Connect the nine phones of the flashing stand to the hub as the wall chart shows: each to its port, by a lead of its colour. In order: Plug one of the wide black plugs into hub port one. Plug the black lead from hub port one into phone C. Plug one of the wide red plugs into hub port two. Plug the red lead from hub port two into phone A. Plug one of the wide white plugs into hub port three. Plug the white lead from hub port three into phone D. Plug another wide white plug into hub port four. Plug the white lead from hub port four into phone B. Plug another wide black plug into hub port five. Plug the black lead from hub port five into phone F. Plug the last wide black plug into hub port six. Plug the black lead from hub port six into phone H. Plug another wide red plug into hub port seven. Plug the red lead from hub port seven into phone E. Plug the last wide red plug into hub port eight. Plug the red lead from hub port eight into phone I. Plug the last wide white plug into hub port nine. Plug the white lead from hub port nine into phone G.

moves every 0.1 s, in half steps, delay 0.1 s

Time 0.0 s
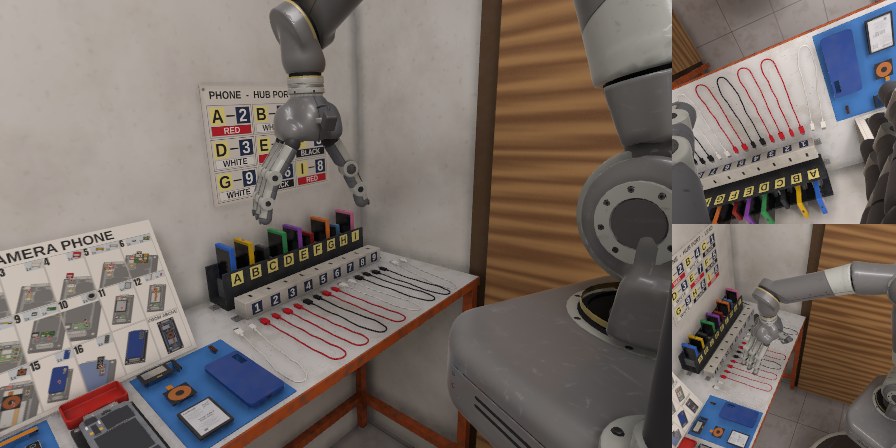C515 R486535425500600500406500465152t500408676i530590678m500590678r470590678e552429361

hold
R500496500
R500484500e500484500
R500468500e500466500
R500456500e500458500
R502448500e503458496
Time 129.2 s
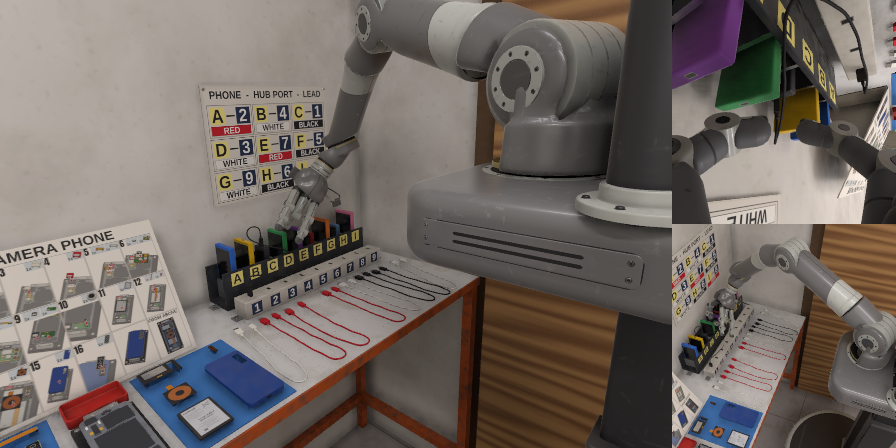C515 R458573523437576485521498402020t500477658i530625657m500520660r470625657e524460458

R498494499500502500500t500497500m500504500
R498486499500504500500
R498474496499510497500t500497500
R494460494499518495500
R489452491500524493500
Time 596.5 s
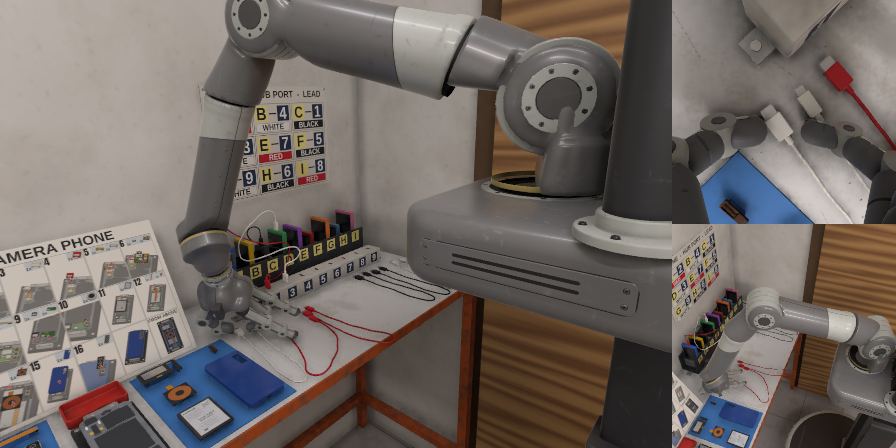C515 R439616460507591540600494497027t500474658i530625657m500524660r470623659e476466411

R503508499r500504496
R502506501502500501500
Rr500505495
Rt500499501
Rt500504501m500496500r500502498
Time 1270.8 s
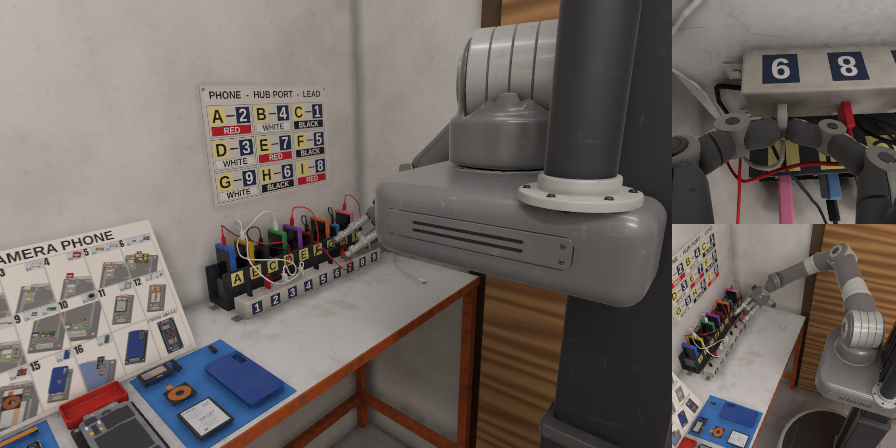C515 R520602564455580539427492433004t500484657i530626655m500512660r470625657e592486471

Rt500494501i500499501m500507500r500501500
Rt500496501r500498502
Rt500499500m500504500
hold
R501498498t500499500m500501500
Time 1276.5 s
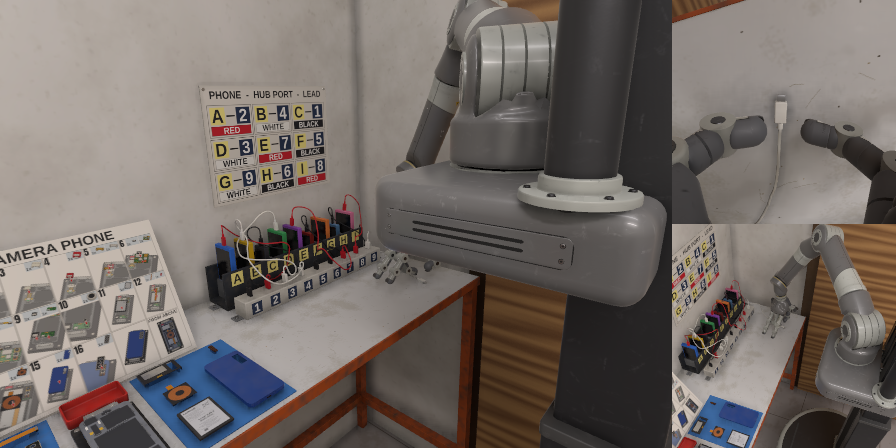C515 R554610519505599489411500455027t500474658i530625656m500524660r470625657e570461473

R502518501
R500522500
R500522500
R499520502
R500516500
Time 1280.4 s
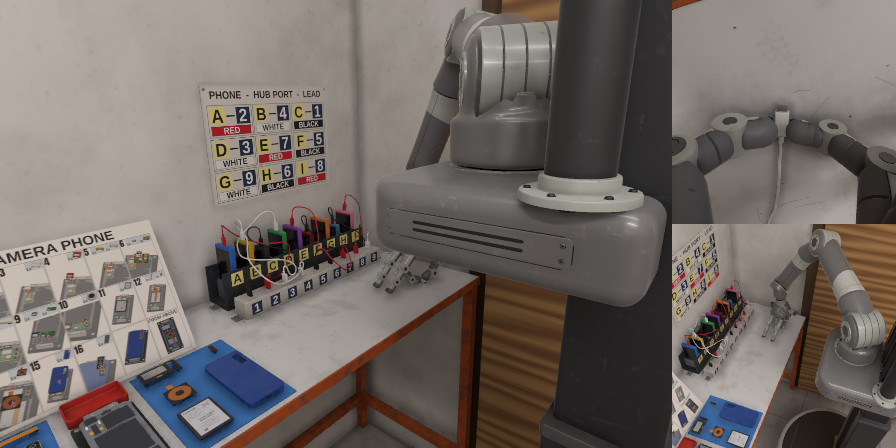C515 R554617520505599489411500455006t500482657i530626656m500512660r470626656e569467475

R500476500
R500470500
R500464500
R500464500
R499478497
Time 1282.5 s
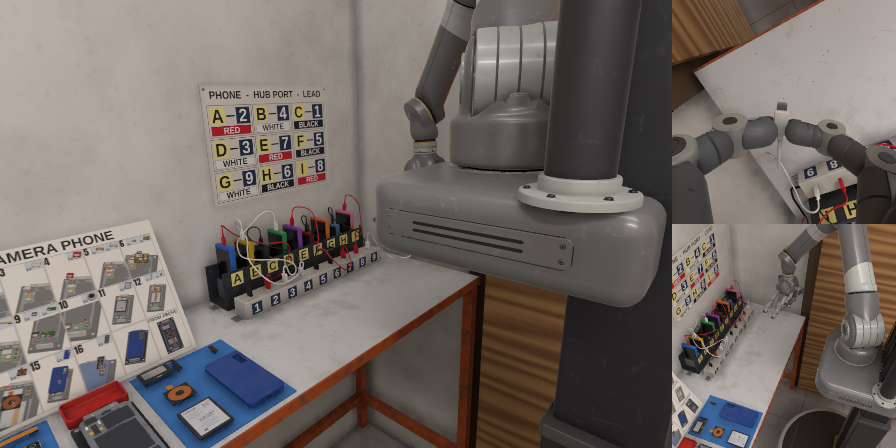C515 R556569512503600496403502476005t500483657i530626656m500511659r470626656e572425451

R510442480510532503500
R514464473511526504500
R518494466515522502500
R522528460516516500500
R525554454517510499500
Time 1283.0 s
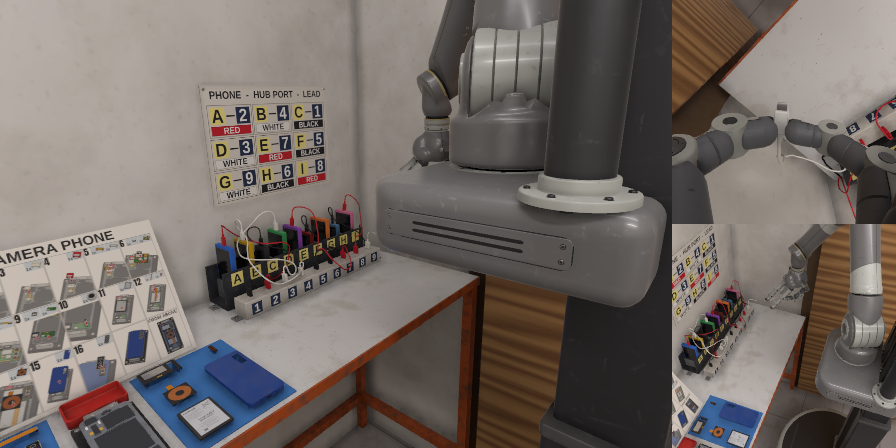C515 R559556505501600509400501504005t500483657i530626656m500511659r470626656e570412437

R526572457517508499500
R523584462514506499500
R520590470512506500500
R522592476510506499500
R522590478509502496500
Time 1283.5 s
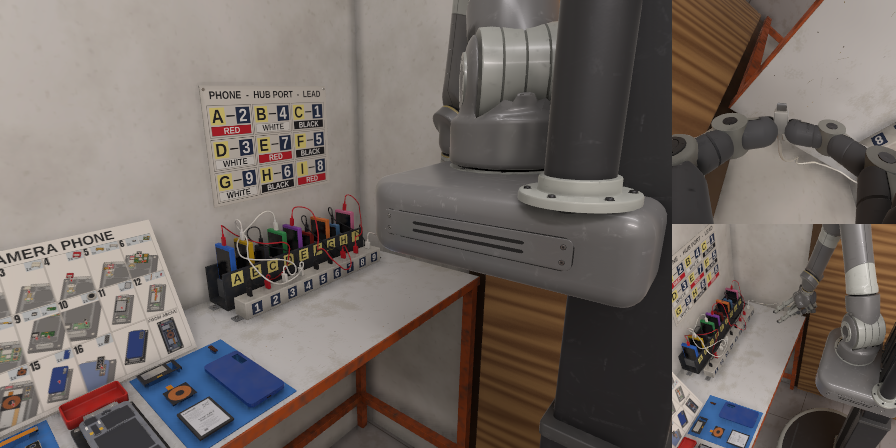C515 R566577495502597522401499513005t500483657i530626656m500511659r470626656e563417444

R520584482509500496500
R516572484509494501500
R515560486508484502500
R513544489508476502500
R507532492509470505500
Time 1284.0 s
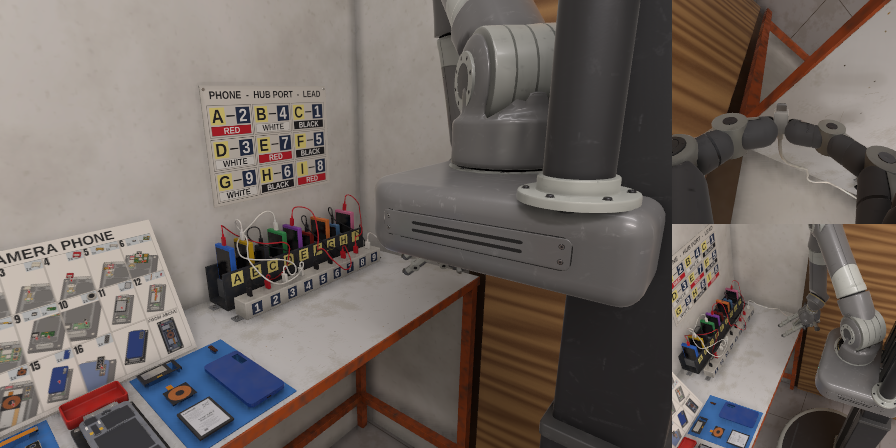C515 R571598490501595530400498509005t500483657i530626656m500511659r470626656e554435462

R504526493510466506500
R506524494510466506500
R506524494510466506500
R506524494511466504500
R506524494513466505500
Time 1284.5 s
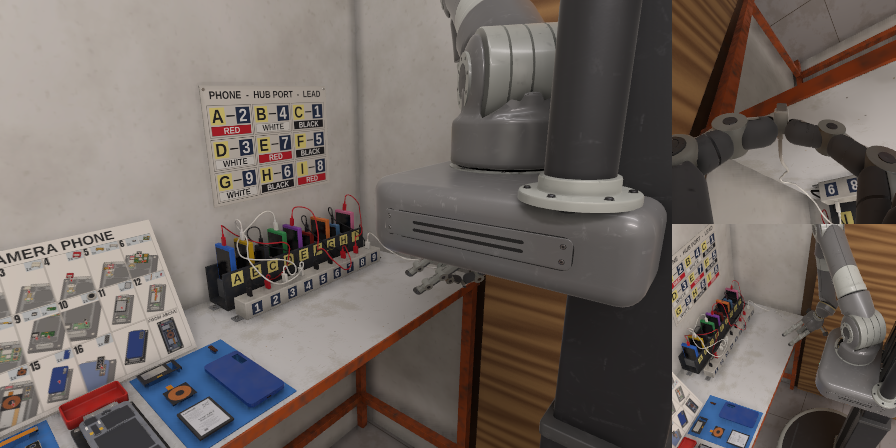C515 R572606489485592536403493477005t500483657i530626656m500511659r470626656e564445467

R506524494513468505500
R506524494516468505500
R506524494516468505500
R506524494516470505500
R505526496517470503500
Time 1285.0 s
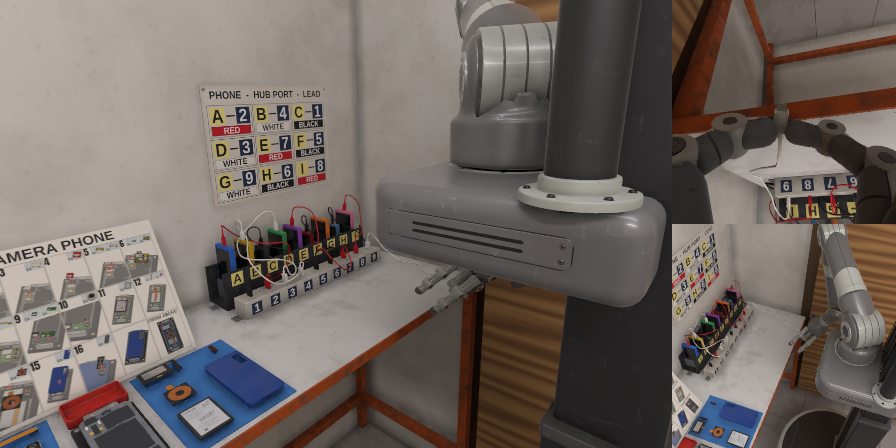C515 R573613487469586540416495447005t500483657i530626656m500511659r470626656e574457471

R503532495517474503500
R503540495514480504500
R501550498509488501500
R500560500505494499500
R496562502505500499500
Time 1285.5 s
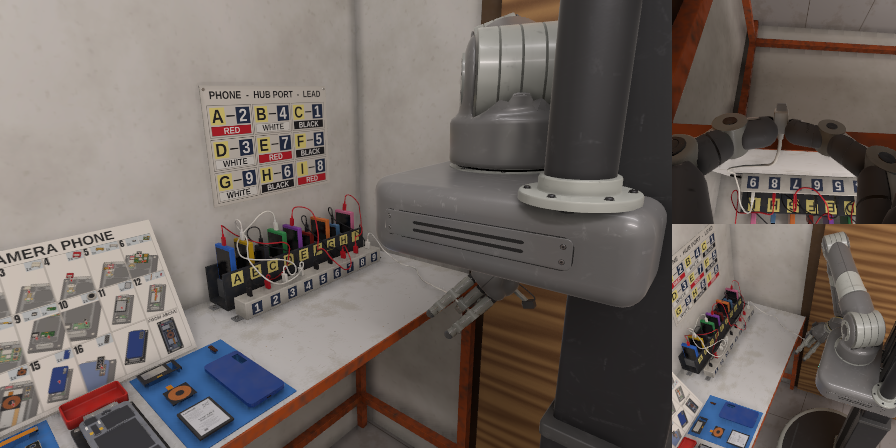C515 R574623486458580543429501429005t500483657i530626656m500511659r470626656e582473473

R495556504508508495500
R494544506511514490500
R491534507513518487500
R490526508515524483500
R490520508515524483500
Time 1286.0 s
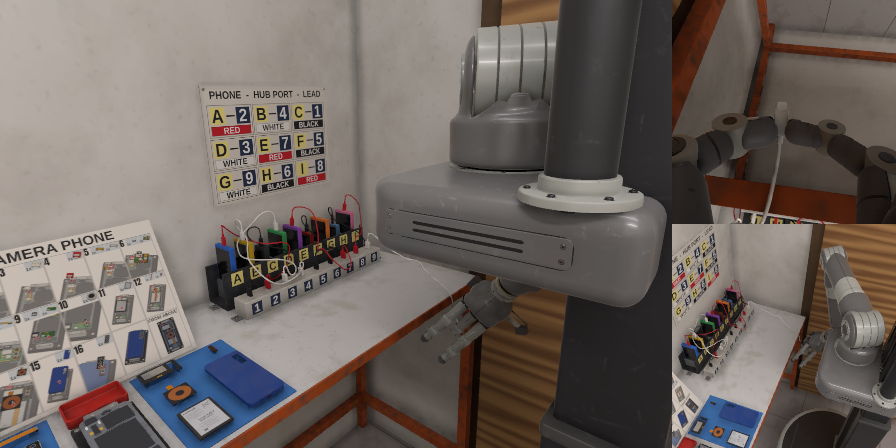C515 R573637488466578553425511435005t500483657i530626656m500511659r470626656e583488474

R495510504509516489500
hold
hold
hold
hold
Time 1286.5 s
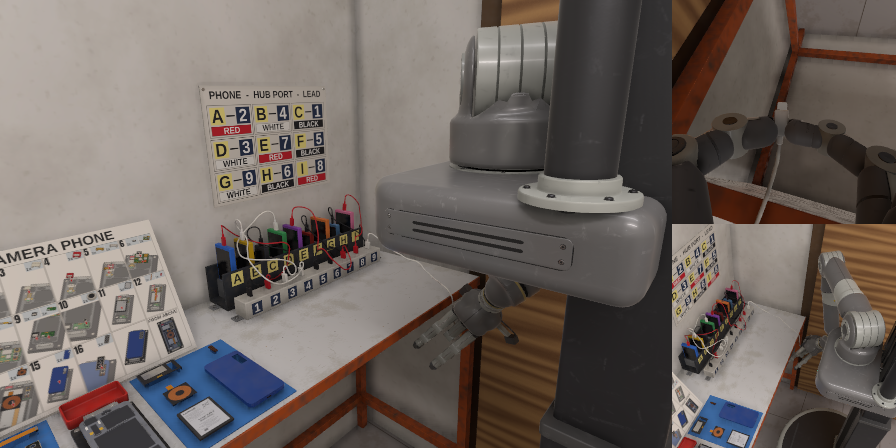C515 R572640489479576562419522446005t500483657i530626656m500511659r470626656e582492475

Re486504503
Re466506510
Re452508513
R498500499e448510513
Re447512510
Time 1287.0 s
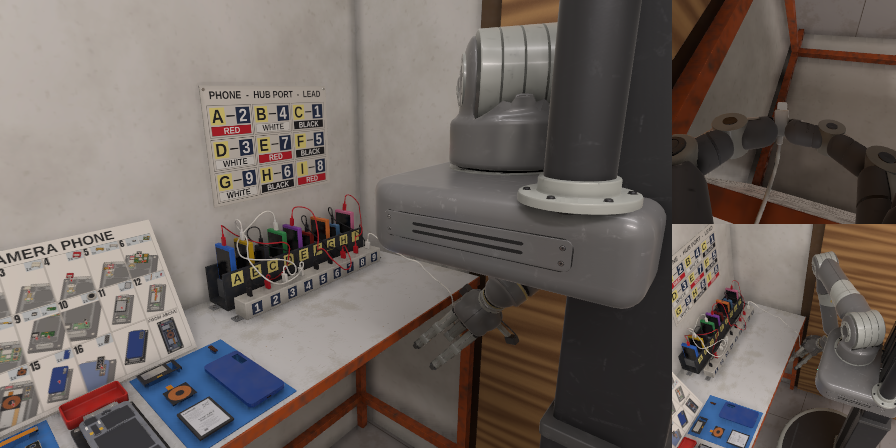C515 R572640489479576562419522446005t500483657i530626656m500511659r470626656e576493476

R500502500501502498500e451516508
R495506504508510491500e470524503
R492512505515520486500
R495510504518526483500
R498510503519526481500
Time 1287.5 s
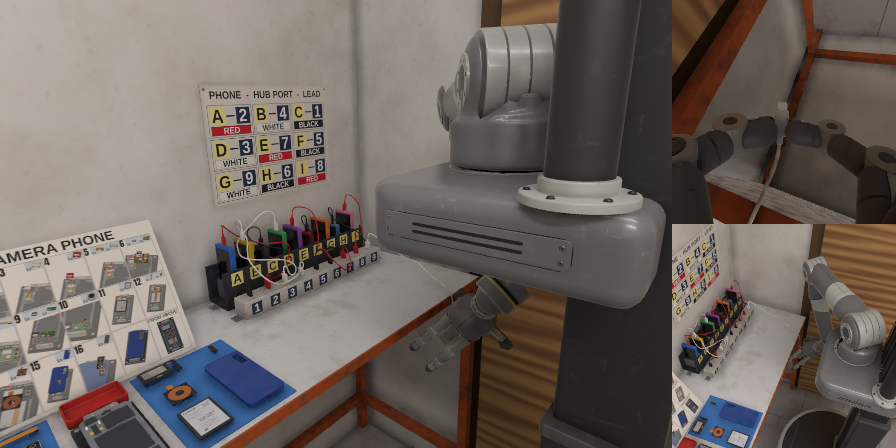C515 R571641490491572569416531456005t500482657i530626656m500511659r470626656e567499478

R497510501519526481500
R498508499519526481500
R501506498519526481500
R502504497519528481500
R502504497518526483500
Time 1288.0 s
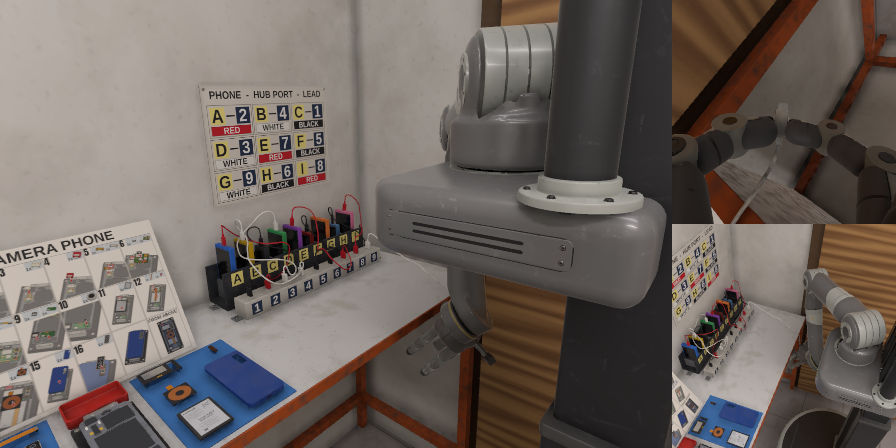C515 R572643491521559578416551484005t500482657i530626656m500511659r470626656e567511476

R505504496518524483500
R506504494516522484500e515556479
R503502495515520486500
R502502497511514490500
R501502498506508494500
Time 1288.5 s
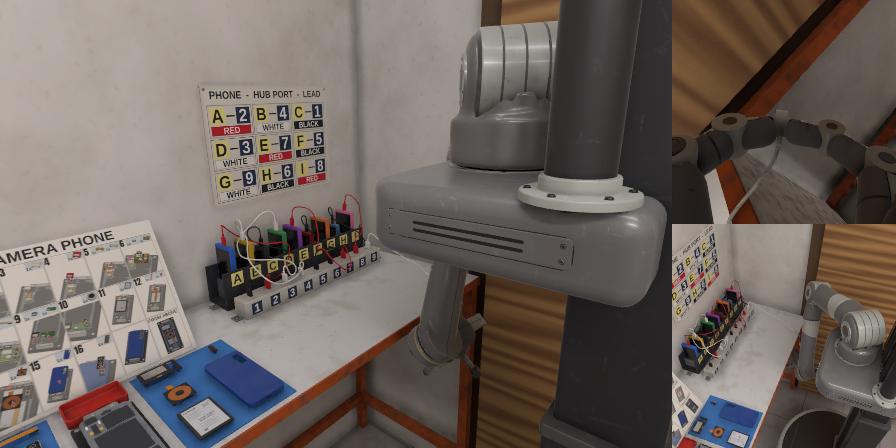C515 R574643489545543578423564510005t500482658i530626656m500511659r470626656e570525471

R501500498504504498500
hold
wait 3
Rt500502499m500497499
Rt500501500m500499500
Rt500499500m500501500
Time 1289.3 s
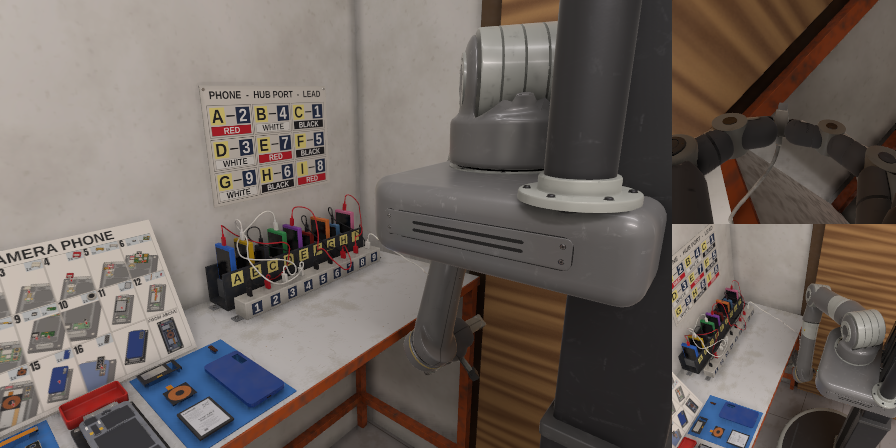C515 R574643489548540578425565513005t500482658i530626656m500511659r470626656e570528470

Rt500498500m500502500
Rt500496500m500504500
Rt500495500m500505500
Rt500489501m500513501
Rt500491501i500499501m500513501r500499501
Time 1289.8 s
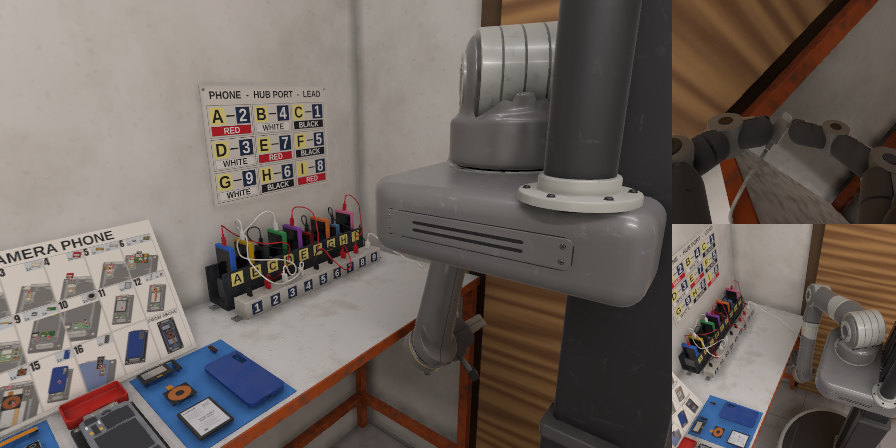C515 R574643489548540578425565513013t500478658i530626656m500515659r470626656e570528470

hold
Rt500497500
Rm500502500
hold
hold
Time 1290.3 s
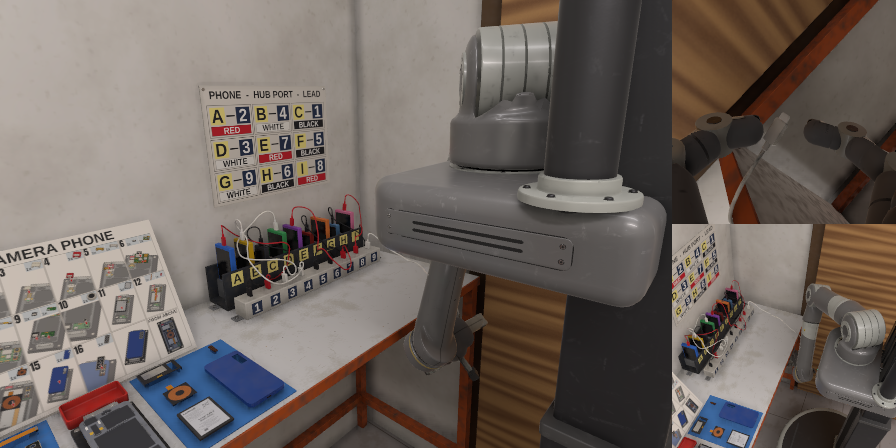C515 R574643489548540578425565513033t500471658i530625657m500527660r470625656e570528470

hold
hold
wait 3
R500498496499496502500t500502499m500499499
R503496488495490504500t500505498i500498502m500494498r500496503
R500492477490482508500t500503499i500499500m500498499r500499501
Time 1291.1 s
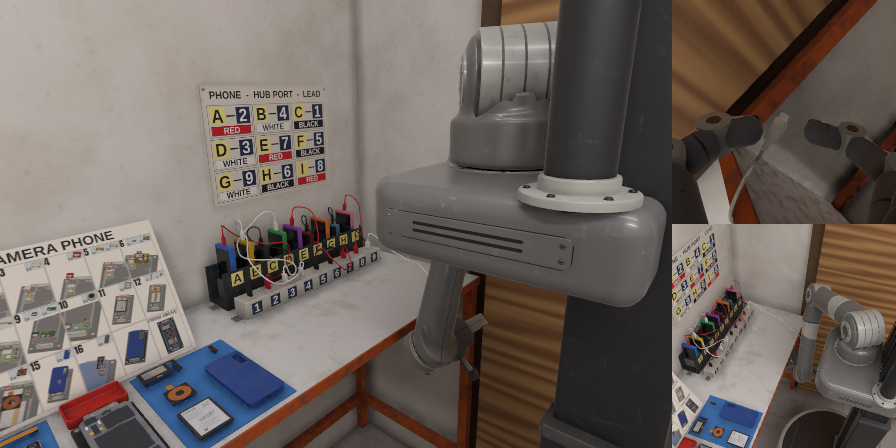C515 R574643489547541579424564512033t500471658i530625657m500527660r470625656e570528470

R497488470487476513500t500505498i500497502m500493497r500496504e506462513
R493486465485474514500t500508497i500494505m500489495r500494505e504462512
R494486468485474514500t500499500i500503497m500499500r500501499
R502488478485472514500t500498502i500507494m500504503
R512490488485472514500i500510491
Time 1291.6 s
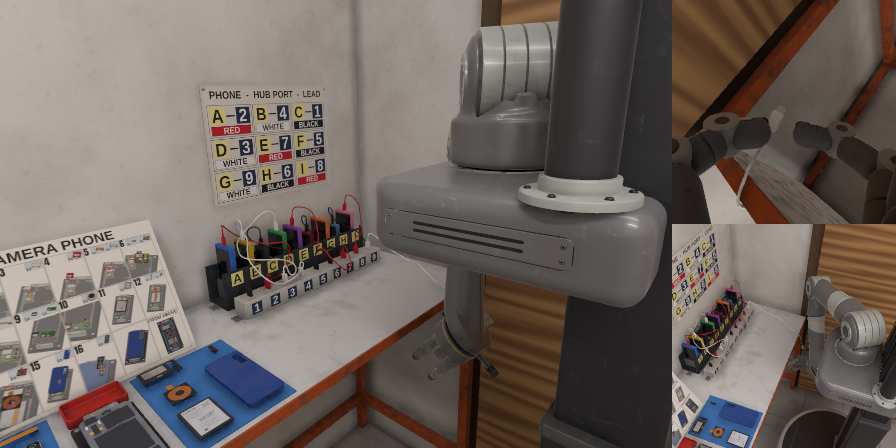C515 R572640481524554581418555487016t500478655i530617664m500517656r470619662e570518474

R519492500485472514500i500505496
R523492504484472516500i500503497m500502501
R525492506484472516500
R526492507485472514500
R522492511485472514500
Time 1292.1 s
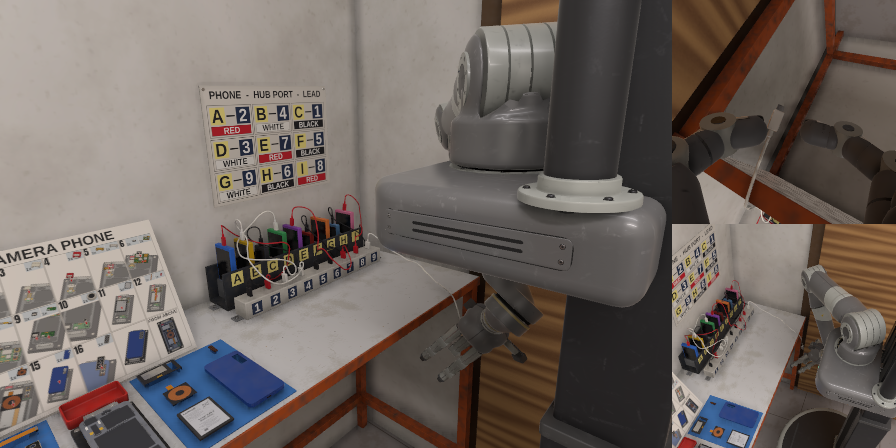C515 R576638480493567574418539457027t500474658i530624658m500524660r470624657e565507477

R516492512485472514500
R509490512485472514500
R505490515483474513500
R504490516483474513500
R504488516485472514500
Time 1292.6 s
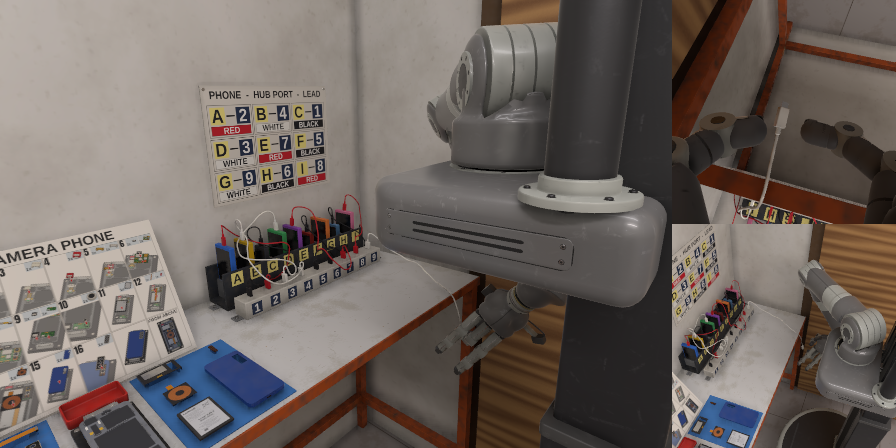C515 R580636483466574558429520432027t500474658i530625657m500524660r470624657e562503478

R506490517486472515500
R504490516487476513500
R503492511489480510500
R502494508493486508500
hold
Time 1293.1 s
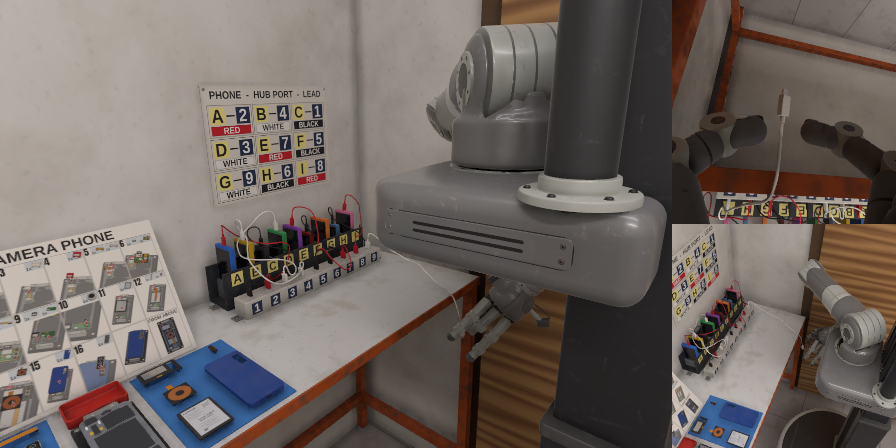C515 R580633486445575537446502416027t500474658i530625657m500524660r470624657e562502478

hold
hold
R500500500499494497500
R501498503497488493500
R499498506494482487500
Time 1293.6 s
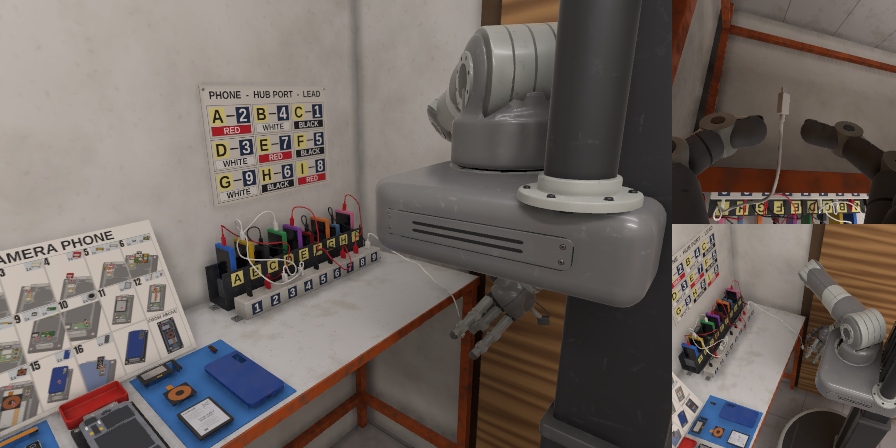C515 R581633487443575533450500413027t500474658i530625657m500524660r470624657e562503478

R493502508493478484500
R488512509491476483500
R485520510490476485500
R486520508493480489500
R490514505496486491500
